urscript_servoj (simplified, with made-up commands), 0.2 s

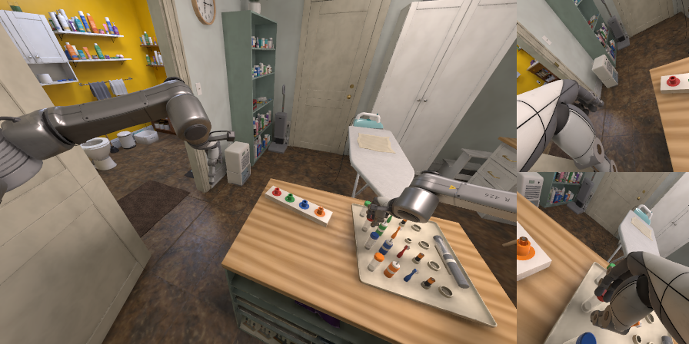R joints 33 91 -48 107 -129 52 -112, 556 -497 117, 4 -2 -100, 91 -41 4, 22, tips 15 31 134, 26 70 135, 7 70 135, -11 44 71. L joints 89 53 -65 100 -113 84 -114, 639 92 337, 0 0 -100, -100 0 0, 104, tips 9 10 133, 25 -112 135, 6 -113 135, -11 -113 131. Torso joints 786. Base. Camera 144 -9 663, 82 -7 -57, -8 -100 0
right: servoj([0.5761, 1.5862, -0.8300, 1.8644, -2.2576, 0.9057, -1.9611])
right: rq_move(200)
right: set_thumb([0.015, 0.031, 0.134])
right: set_index([0.026, 0.070, 0.135])
right: set_middle([0.007, 0.070, 0.135])
right: set_ring([-0.011, 0.044, 0.071])
left: servoj([1.5574, 0.9307, -1.1310, 1.7524, -1.9659, 1.4591, -1.9828])
left: rq_move(0)
left: set_thumb([0.009, 0.010, 0.133])
left: set_index([0.025, -0.112, 0.135])
left: set_middle([0.006, -0.113, 0.135])
left: set_ring([-0.011, -0.113, 0.131])
set_torso([0.786])
set_base([0.000, 0.000, 0.0000])

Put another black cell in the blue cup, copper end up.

right: servoj([0.4863, 1.7195, -0.8458, 1.8657, -2.1955, 0.7513, -1.9810])
right: rq_move(199)
set_base([0.000, 0.000, 0.0002])
